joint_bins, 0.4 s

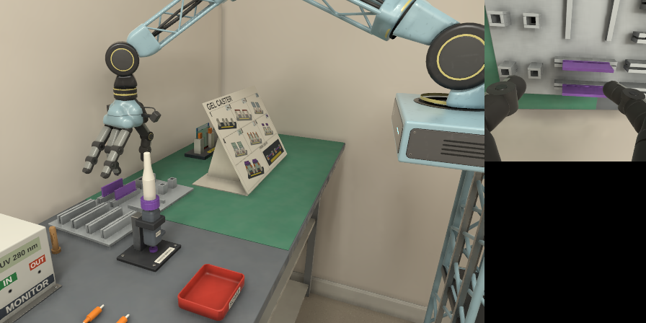R joints 12 61 38 79 -42 54 -48, 845 137 114, 1 -1 -100, 10 99 -1, 89, tips 0 -58 176, 30 125 157, 0 55 178, -30 125 157. Torso joints 648. Base. Camera 245 932 468, 30 -89 -34, -94 -33 3

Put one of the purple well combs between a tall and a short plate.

120 134 127 121 129 128 132 150 128 128 128 128 128 128 128 128 128 128 128 128 128 128 128 128
